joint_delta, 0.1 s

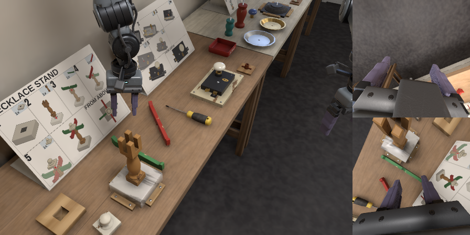R joints 9 103 -87 113 -5 -18 -81, 124 -584 982, 12 -14 -98, -14 -98 13, 46. L joints 8 -6 -39 90 0 -100 39, 390 -37 994, 0 0 -100, 0 -100 0, 94. Torso joints 654. Base. Camera 776 -645 1580, -67 23 -70, 33 95 0

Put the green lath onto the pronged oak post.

R471440499420508549335500 B500500500
